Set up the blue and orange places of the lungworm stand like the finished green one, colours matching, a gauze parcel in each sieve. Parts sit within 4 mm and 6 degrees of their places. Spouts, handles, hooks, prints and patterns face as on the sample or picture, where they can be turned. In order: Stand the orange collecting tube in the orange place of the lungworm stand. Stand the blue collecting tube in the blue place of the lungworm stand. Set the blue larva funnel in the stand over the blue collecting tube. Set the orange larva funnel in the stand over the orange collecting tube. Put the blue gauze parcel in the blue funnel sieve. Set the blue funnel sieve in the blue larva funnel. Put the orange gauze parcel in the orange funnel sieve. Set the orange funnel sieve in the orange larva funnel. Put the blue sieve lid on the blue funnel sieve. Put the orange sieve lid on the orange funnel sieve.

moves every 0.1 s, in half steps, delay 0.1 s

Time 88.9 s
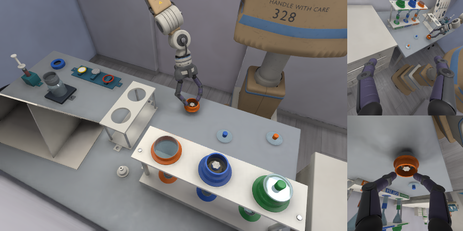C553 R515657386521587456590500544047t500468646i500531647e472571458 L677583355424561480450464579126t500575646i500426647e740529430

hold
hold
hold
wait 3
R503504504t500505500i500495500
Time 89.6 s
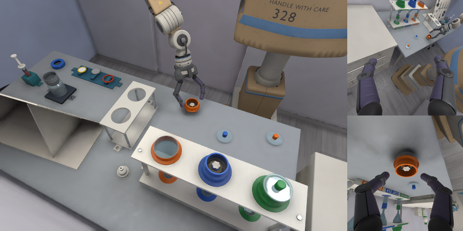C553 R515657386521587456590500544071t500456646i500543646e472571458 L677583355424561480450464579126t500575646i500426647e740529430

R503510506
R501516504t500505500i500495500
R498516502t500505500i500495500
R500510502t500505500i500495500
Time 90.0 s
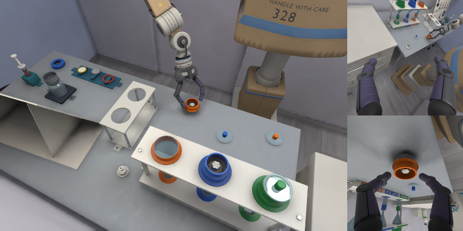C553 R516659387522587456590500544062t500461646i500539646e472572458 L677583355424561480450464579126t500575646i500426647e740529430

R500504502t500505500i500495500
Rt500505500i500495500
R501498504t500505500i500495500
Rt500501500i500499500
